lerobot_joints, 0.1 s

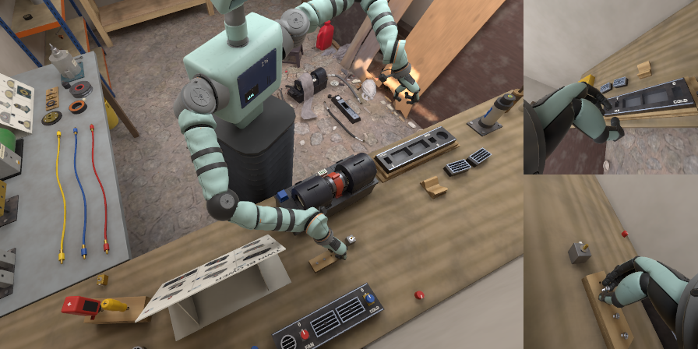R joints 57 44 -79 75 49 -46 75, 570 -200 32, 0 0 -100, 99 10 0, 10, tips 12 28 105, 20 51 105, 6 51 105. L joints 68 93 -79 116 72 -58 82, 468 381 240, 0 0 -100, -99 -17 1, 9, tips 14 -24 91, 15 -55 91, 5 -37 62. Torso joints 335. Base. Camera 611 -530 992, -40 37 -84, 76 65 -8
{"right_j1.pos": 57.1, "right_j2.pos": 43.6, "right_j3.pos": -79.0, "right_j4.pos": 75.1, "right_j5.pos": 48.6, "right_j6.pos": -46.5, "right_j7.pos": 75.3, "right_grip.pos": 13, "right_thumb_x.pos": 12.2, "right_thumb_y.pos": 28.0, "right_thumb_z.pos": 104.8, "right_index_x.pos": 19.8, "right_index_y.pos": 51.4, "right_index_z.pos": 105.2, "right_middle_x.pos": 5.6, "right_middle_y.pos": 50.8, "right_middle_z.pos": 105.3, "left_j1.pos": 67.7, "left_j2.pos": 93.4, "left_j3.pos": -78.9, "left_j4.pos": 116.5, "left_j5.pos": 72.3, "left_j6.pos": -57.5, "left_j7.pos": 81.9, "left_grip.pos": 11, "left_thumb_x.pos": 14.1, "left_thumb_y.pos": -24.1, "left_thumb_z.pos": 91.0, "left_index_x.pos": 14.5, "left_index_y.pos": -54.8, "left_index_z.pos": 91.5, "left_middle_x.pos": 5.0, "left_middle_y.pos": -36.5, "left_middle_z.pos": 62.1, "t1.pos": 334.6, "forward.pos": 0.0, "left.pos": 0.0, "turn_left.pos": 0.0}

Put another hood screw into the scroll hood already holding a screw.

{"right_j1.pos": 57.2, "right_j2.pos": 43.8, "right_j3.pos": -78.9, "right_j4.pos": 75.3, "right_j5.pos": 48.8, "right_j6.pos": -46.6, "right_j7.pos": 75.2, "right_grip.pos": 13, "right_thumb_x.pos": 12.4, "right_thumb_y.pos": 27.8, "right_thumb_z.pos": 104.8, "right_index_x.pos": 19.8, "right_index_y.pos": 51.5, "right_index_z.pos": 105.2, "right_middle_x.pos": 5.6, "right_middle_y.pos": 50.9, "right_middle_z.pos": 105.3, "left_j1.pos": 67.7, "left_j2.pos": 93.4, "left_j3.pos": -78.9, "left_j4.pos": 116.5, "left_j5.pos": 72.2, "left_j6.pos": -57.5, "left_j7.pos": 81.9, "left_grip.pos": 11, "left_thumb_x.pos": 14.2, "left_thumb_y.pos": -24.3, "left_thumb_z.pos": 91.0, "left_index_x.pos": 14.2, "left_index_y.pos": -54.3, "left_index_z.pos": 91.3, "left_middle_x.pos": 4.8, "left_middle_y.pos": -36.9, "left_middle_z.pos": 61.9, "t1.pos": 334.6, "forward.pos": 0.0, "left.pos": -0.1, "turn_left.pos": 0.0}
